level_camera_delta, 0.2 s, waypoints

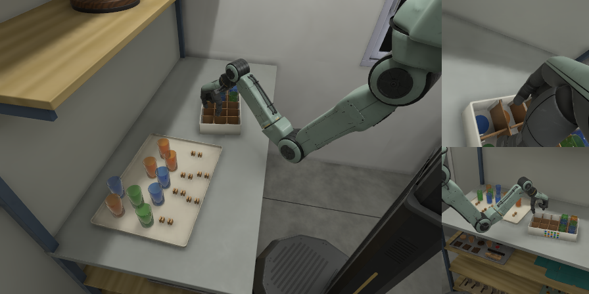R -33 700 973, 0 100 2, -68 -1 73, 37, tips 19 18 149, 20 94 150, 8 53 89, -13 49 79. Base. Camera 817, 1 69 72, 100 -1 0

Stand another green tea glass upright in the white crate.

R473500455499500500499t500500500i500500500m500500500r500499499 B500500500
